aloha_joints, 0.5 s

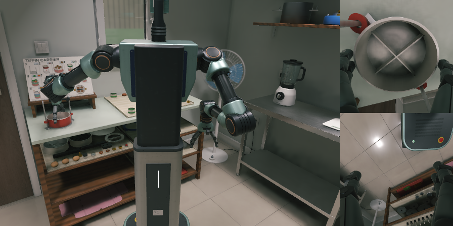R joints -50 17 139 11 -87 -77, 161 -267 794, 0 0 -100, 0 100 0, 126, tips 0 -75 146, 12 74 147, -12 74 147. L joints 11 56 67 54 -88 -13, 426 630 856, 1 0 -100, -100 -10 -1, 126, tips 0 83 140, 12 -82 142, -12 -82 142. Torso joints 741. Base. Camera -993 22 1465, 92 -7 -38, -6 -100 3
[0.197, 0.975, 1.168, 0.947, -1.527, -0.234, 1.00, 0.000, 0.083, 0.140, 0.012, -0.082, 0.142, -0.012, -0.082, 0.142, -0.880, 0.304, 2.425, 0.193, -1.524, -1.343, 1.00, 0.000, -0.075, 0.146, 0.012, 0.074, 0.147, -0.012, 0.074, 0.147, 0.741, 0.000, 0.000, 0.000]

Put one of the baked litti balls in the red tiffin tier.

[0.190, 0.997, 1.192, 0.969, -1.542, -0.218, 1.00, 0.000, 0.084, 0.140, 0.012, -0.083, 0.142, -0.012, -0.083, 0.141, -0.880, 0.305, 2.425, 0.193, -1.524, -1.342, 1.00, 0.000, -0.075, 0.146, 0.012, 0.074, 0.147, -0.012, 0.074, 0.147, 0.742, 0.000, 0.000, 0.000]
